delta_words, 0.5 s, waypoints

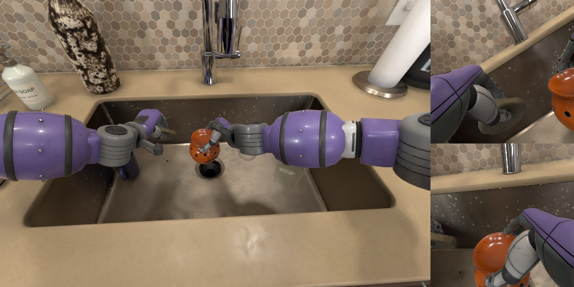R -33 456 429, -64 76 10, 13 -2 99, 66, tips 17 2 124, 20 78 125, 5 87 126, -13 90 122. L -166 426 433, 12 90 41, -5 42 -91, 6, tips 15 -36 125, 21 -58 126, 4 -57 126, -13 -58 122. Base. Head 0 48. Camera 613, 0 74 67, 100 0 0

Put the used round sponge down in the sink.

R right 102 up 68 near 31 tipaway 1 cw 14 close 15t500532497i500485498m500487498r501498500 L right 48 down 64 away 46 tipaway 1 ccw 6 tipleft 3 close 6t501496498i500503499m500502499r500501500 B500500500 E500500
